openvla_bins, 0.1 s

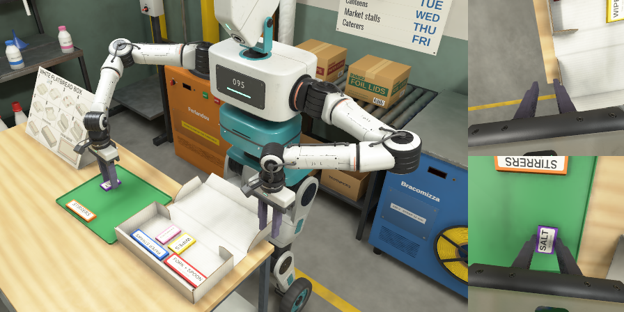R -453 95 1475, 1 80 59, -72 -41 56, 43. L 102 212 1162, 1 80 59, -72 -40 56, 35. Base. Camera 1784, -2 -80 -59

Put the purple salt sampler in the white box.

128 115 118 128 128 128 70 128 128 128 128 128 128 70 128 128 128
